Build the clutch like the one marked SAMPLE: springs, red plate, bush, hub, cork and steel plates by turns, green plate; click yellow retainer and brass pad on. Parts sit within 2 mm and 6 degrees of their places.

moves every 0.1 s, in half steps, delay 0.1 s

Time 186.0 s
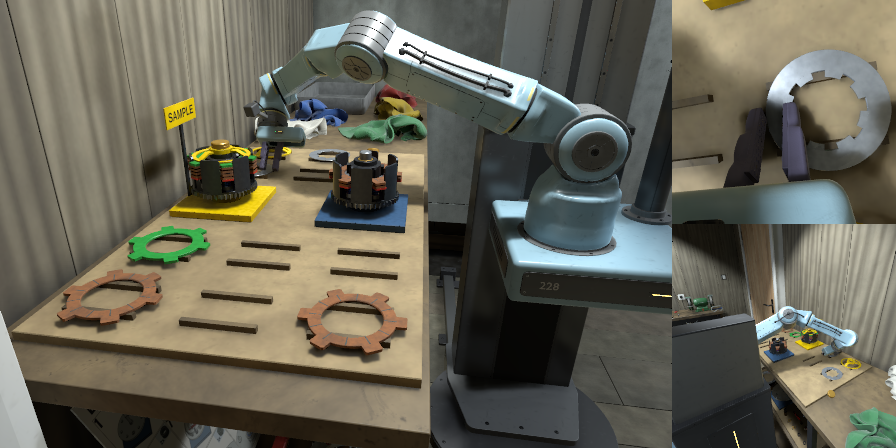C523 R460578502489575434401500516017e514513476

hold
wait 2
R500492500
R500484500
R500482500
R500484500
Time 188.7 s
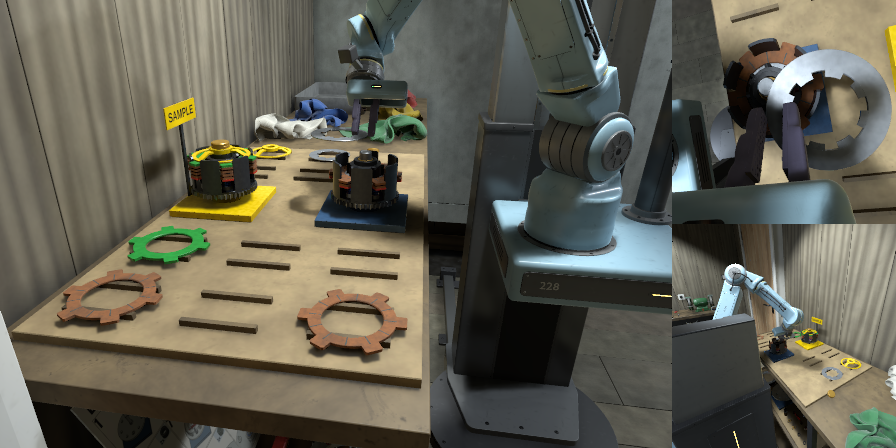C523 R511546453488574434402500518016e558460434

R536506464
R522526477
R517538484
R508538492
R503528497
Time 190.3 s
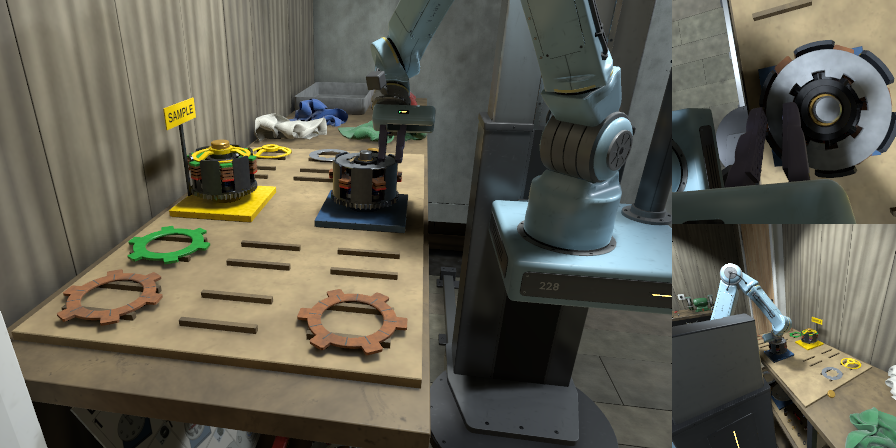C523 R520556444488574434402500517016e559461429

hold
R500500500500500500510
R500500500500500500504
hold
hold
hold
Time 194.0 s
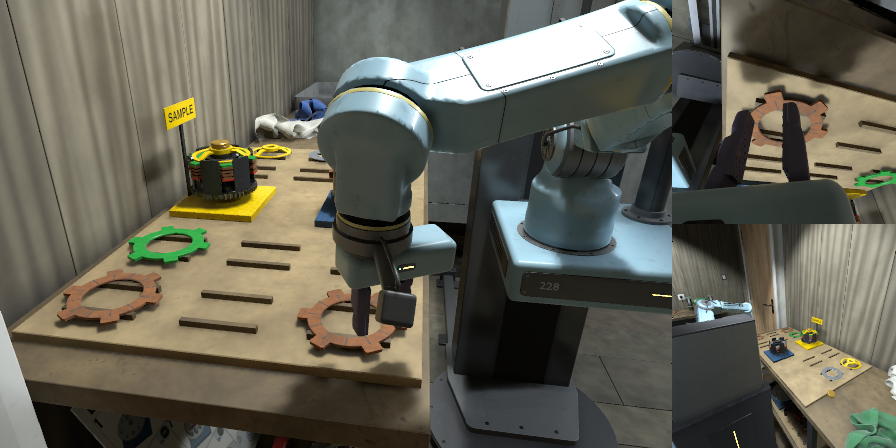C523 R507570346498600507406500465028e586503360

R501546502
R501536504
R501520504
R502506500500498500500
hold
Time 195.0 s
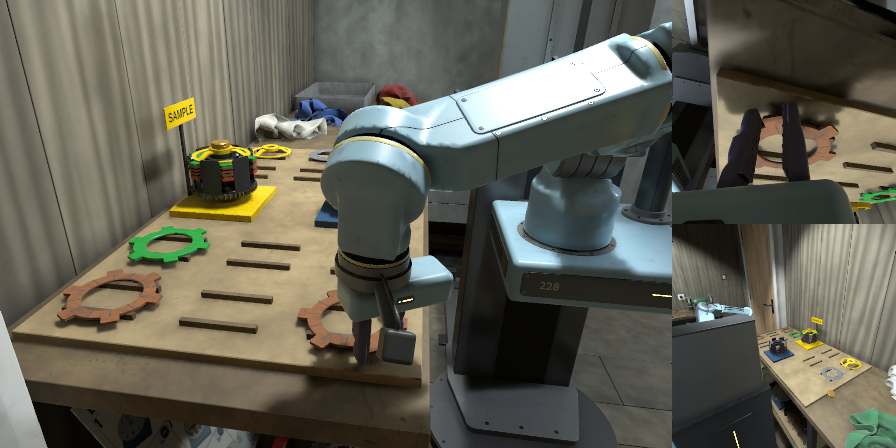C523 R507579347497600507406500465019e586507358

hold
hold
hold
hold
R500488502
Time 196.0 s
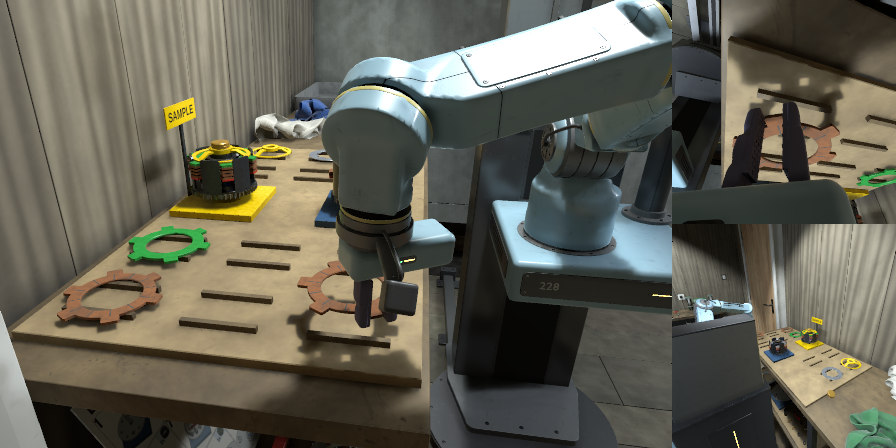C523 R508569351497600506406500465018e587502361

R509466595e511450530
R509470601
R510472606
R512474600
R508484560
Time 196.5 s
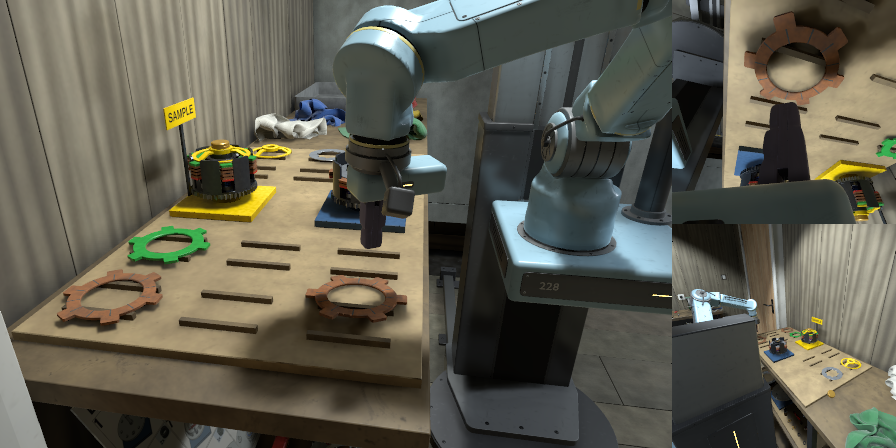C523 R510560377497600506406500465000e590488370

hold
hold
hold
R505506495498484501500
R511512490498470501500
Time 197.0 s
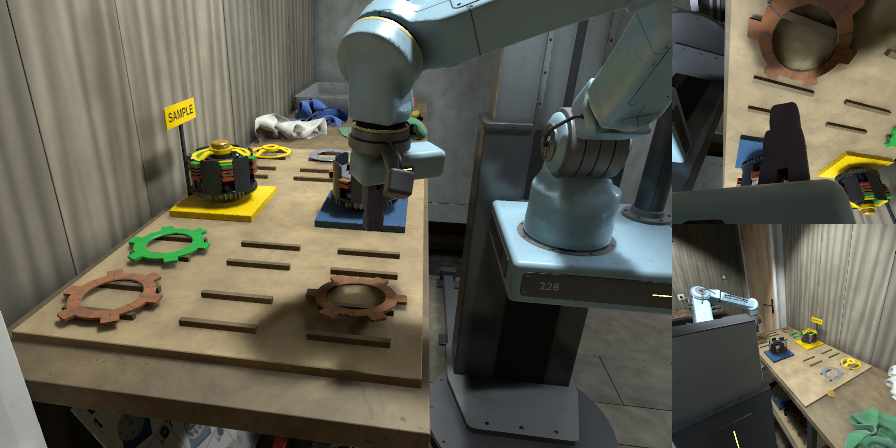C523 R511559382497600507406500465000e590484373

R514512487498464501500
R512512486498464501528
R511512488498464501500
R511514488498464501500
R512512486497464503500
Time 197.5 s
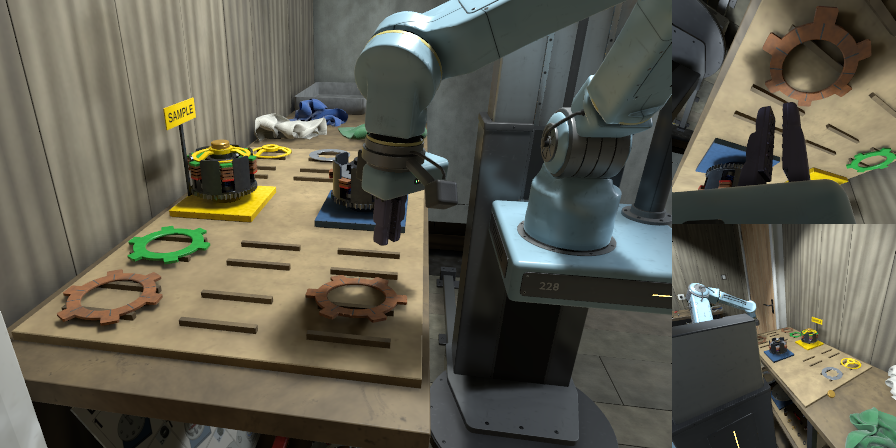C523 R514562379494600502424497435015e592479376

R514512487497464503500
R514512487498464501500
R512512486496464501500
R514512487496466501500
R513512489498466501500
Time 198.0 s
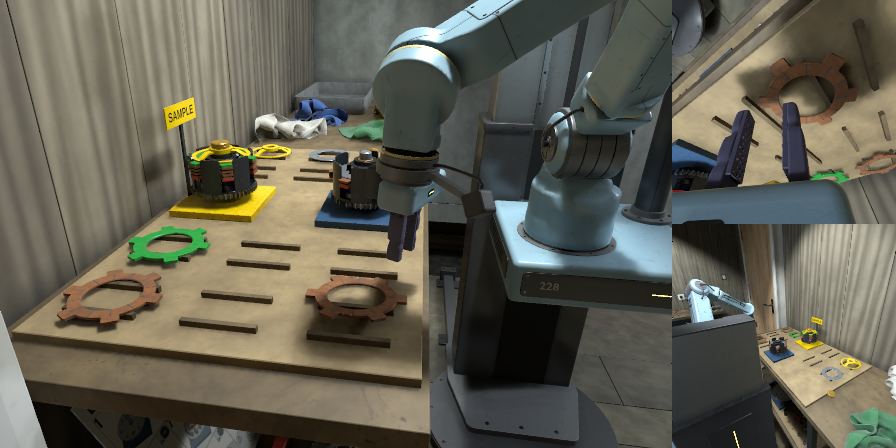C523 R518566375493600497451493413028e592475381

R512514486498464501500e498492510
R511514488498464501500
R513512489498466501500
R513510489498468501500
R508506492498480501500
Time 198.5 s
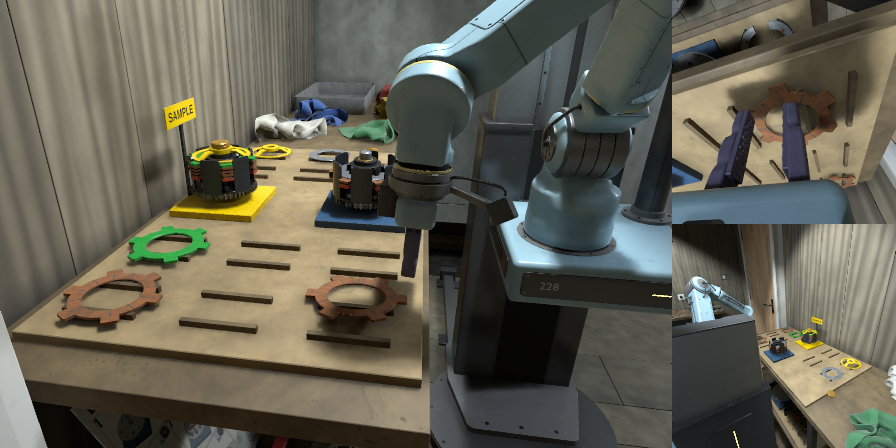C523 R521569372493599492481491402028e591472385

hold
hold
R500520500500500502500
R499540496
R497546495500498502500
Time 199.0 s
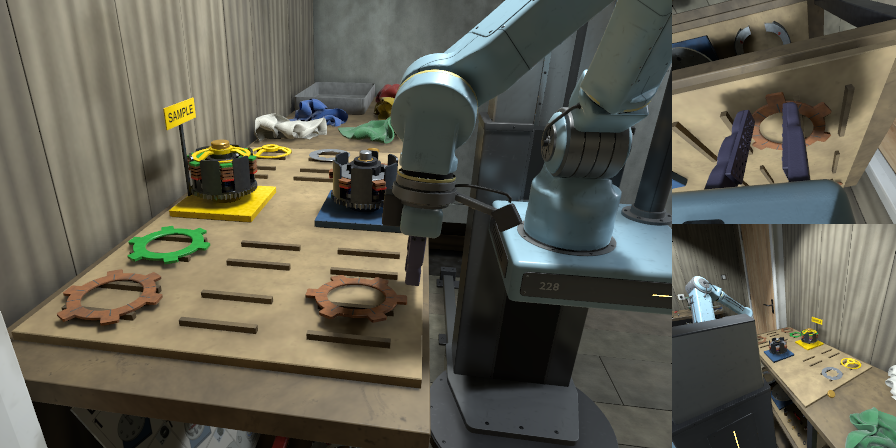C523 R522573371492599491488490401028e590471385

R497536497
R500520500
R500506500
hold
R500500502500500500472
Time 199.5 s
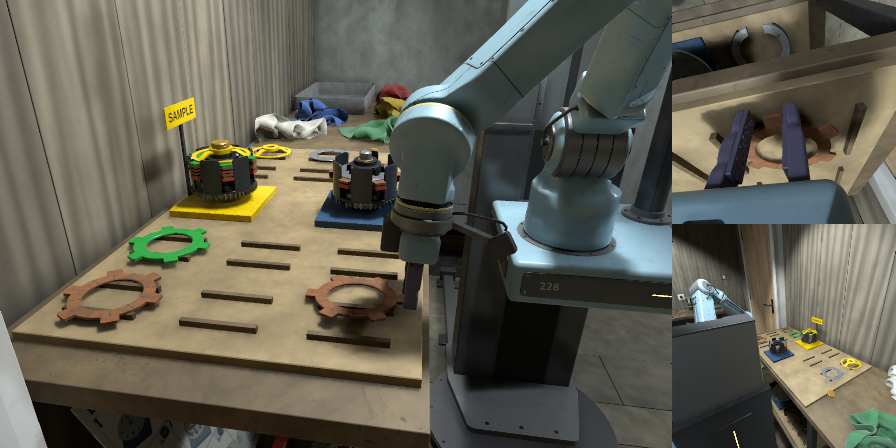C523 R521579370492599490489489401028e587475382

hold
R500500500
hold
hold
hold
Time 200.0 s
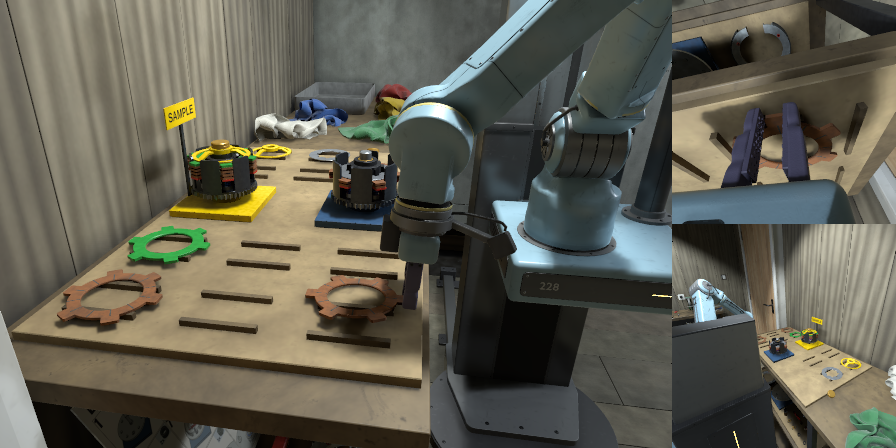C523 R521579371492599490489489401018e587475382

hold
hold
R500488500
R500474500500502500500
R500464502502510500500
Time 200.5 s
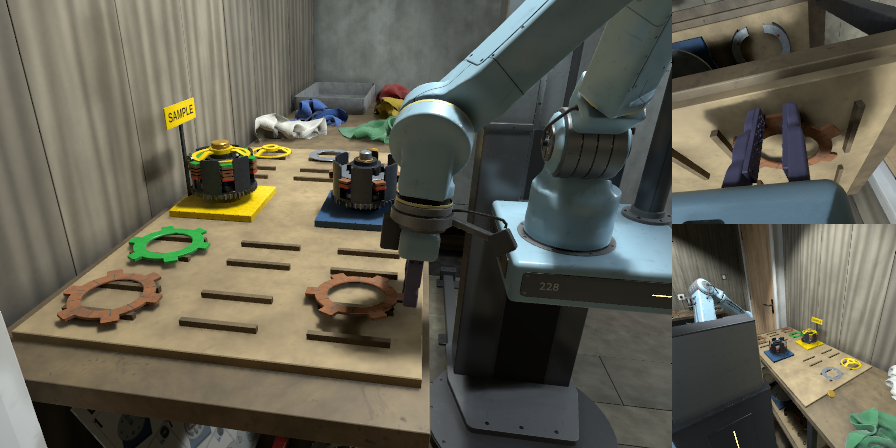C523 R521577371492599490488489401018e587474383

R500456506502516500500
R499442514502522499500
R497432528502530499500
R495436544503534497500e526480519
R495444561503534497500e517482521
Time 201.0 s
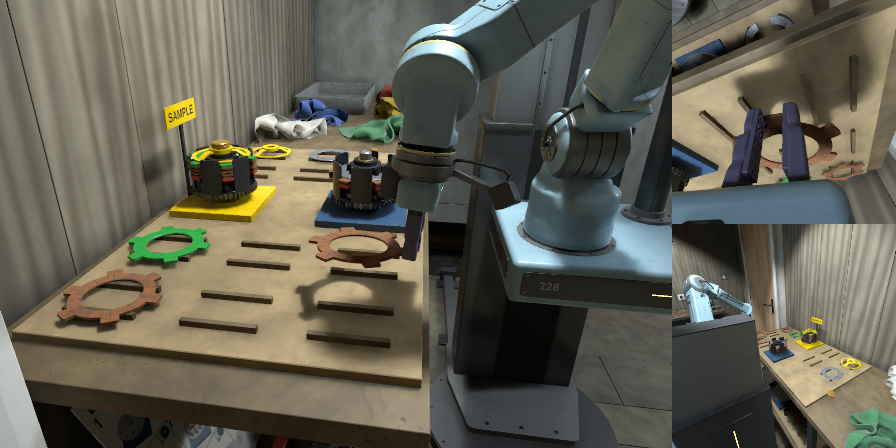C523 R521563375491599494468491406018e594470387

R491456576503536497500e509482523
R492468587502536499500e500484523
R489478592502536499500e493488519
R491480595503538497500
R491480593503538497500
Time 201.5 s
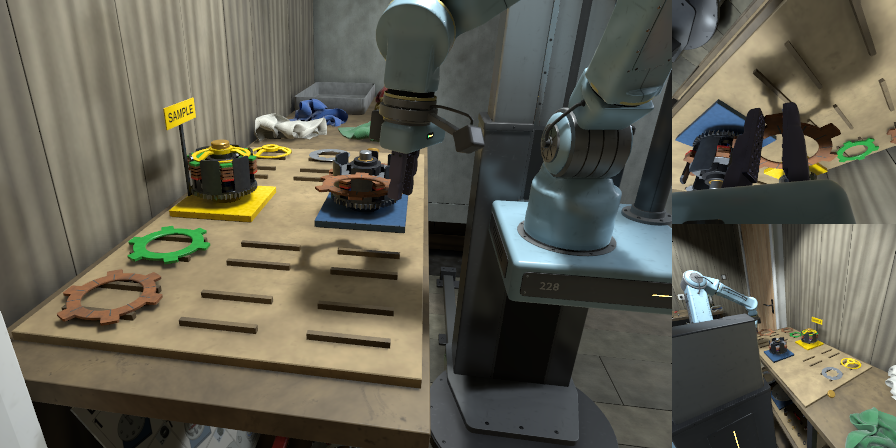C523 R519553397492600499438494421018e596465393

R491480593505538497500
R491480593505538497500
R491482586502536499500
R493488577502530499500
R494498564502526499500
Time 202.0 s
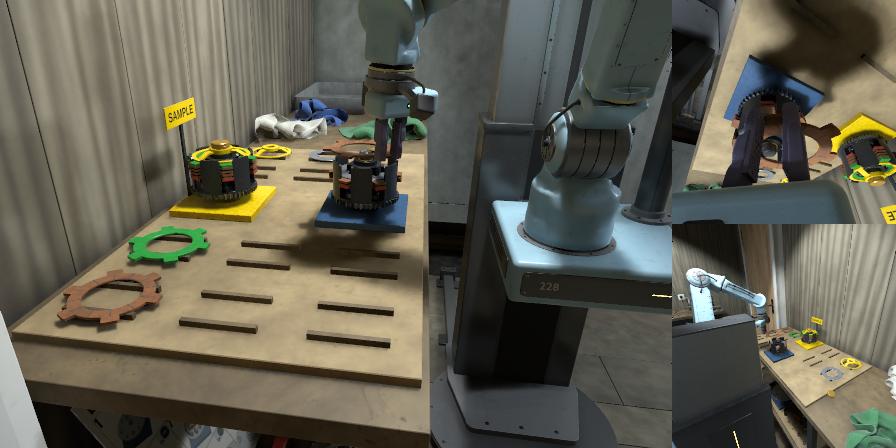C523 R516547422495600503415498447018e590463397

R495516546502522499500
R497528530502518499500
R499532514502514499500e473522475
R500528506502510499500e481520477
R500516500502506500500
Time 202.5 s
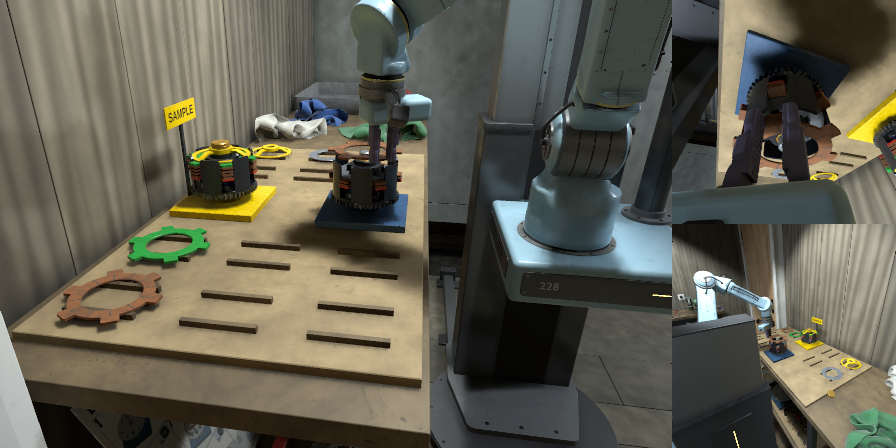C523 R516553431498600506407500463018e583466395

R500504500
hold
hold
R500502498
R499506498
R499514498
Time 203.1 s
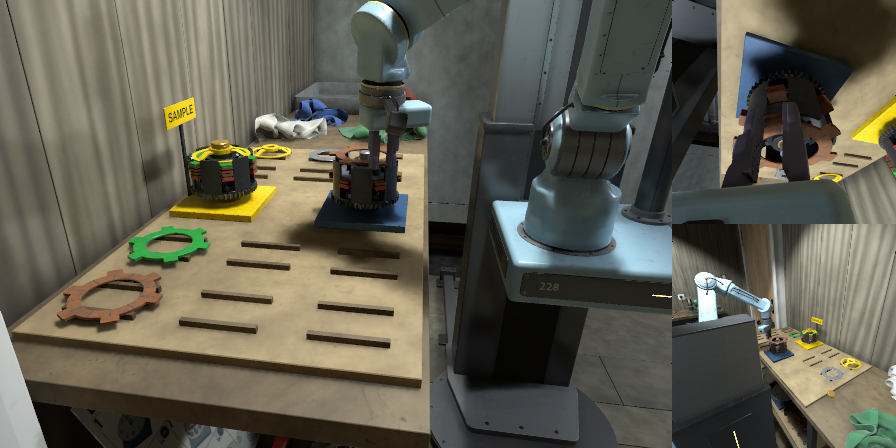C523 R516555431497600506407500464018e581468393

R500520500
R500524500
R500522500
R500512500
R500504500
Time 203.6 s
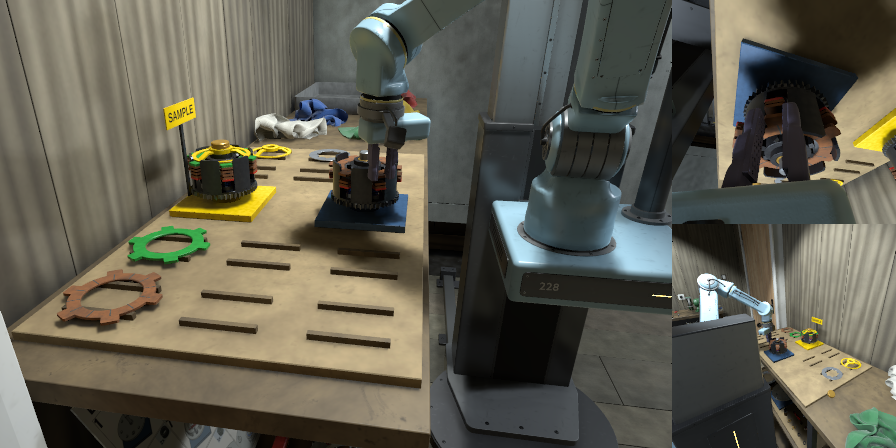C523 R515559431497600506407500464018e579469392

R500500500
hold
R500500500500500498510
R500500500500500498505
R500500500500500500500
hold
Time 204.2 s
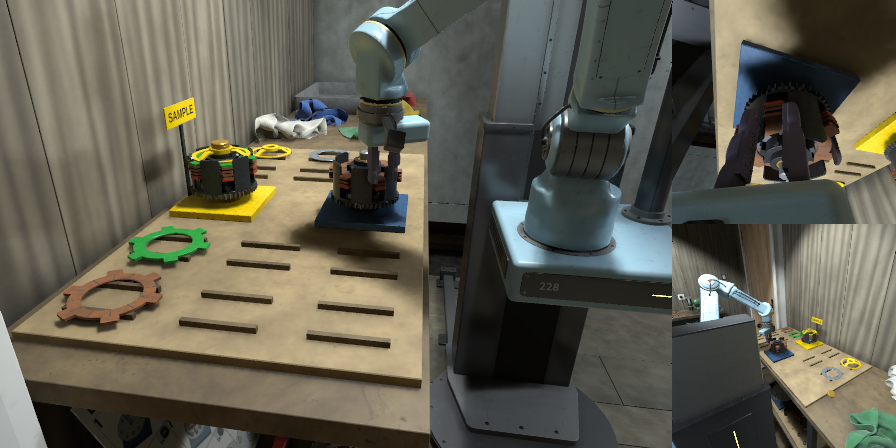C523 R515560431498600507407501464023e578470392

hold
hold
R498482500
R498464500
R500458500498500500500
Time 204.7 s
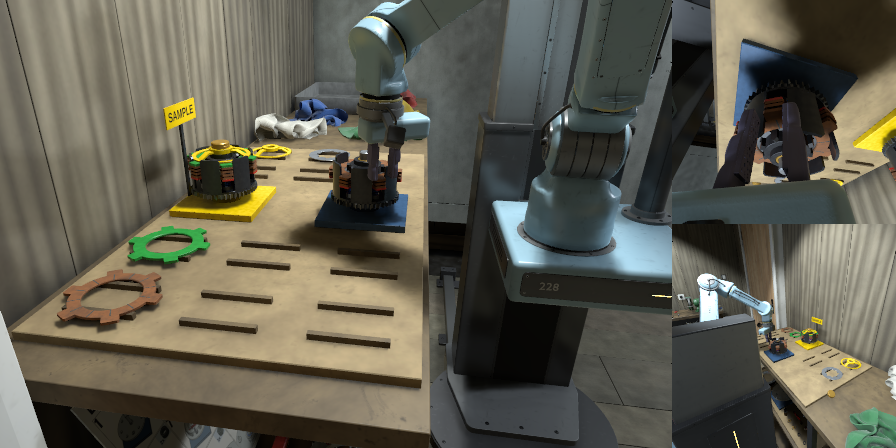C523 R515558431498600506407500464023e579469392

R500462502494502499500
R499456514492506500500
R499452529488508499500
R495468550486508499500
R492490574484510498500e461482558
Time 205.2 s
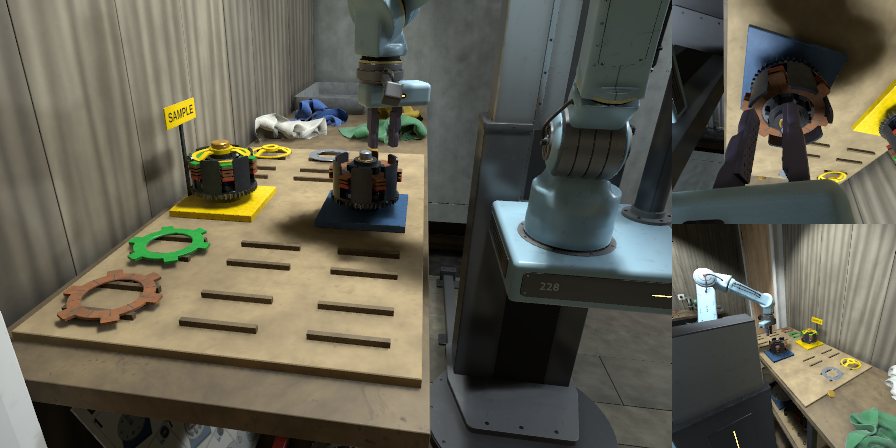C523 R515547433499600501405499468023e583463400

R492510582482512498500e442494549
R493520583482512499500e435498552
R494522581484510500500
R494522581484510498500
R492522580484510498500
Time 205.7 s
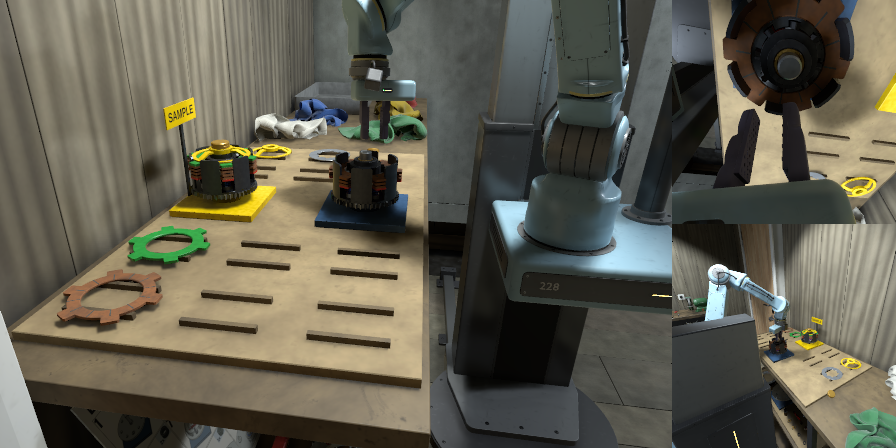C523 R513549457499599483402495478023e568461415

R492522582484512498500
R492522582484512500500
R491524586482512499500
R492524587482512498500
R491524591482512498500
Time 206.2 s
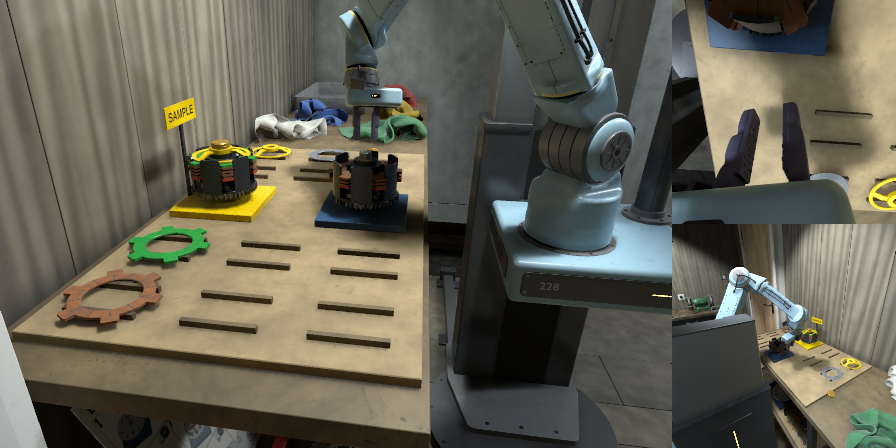C523 R511556479498594467401495490023e550465434

R491524595482512499500
R491526599482514499500
R490528603480514499500e450554607
R490528605480514497500e457560613
R490528605480514497500e473562617
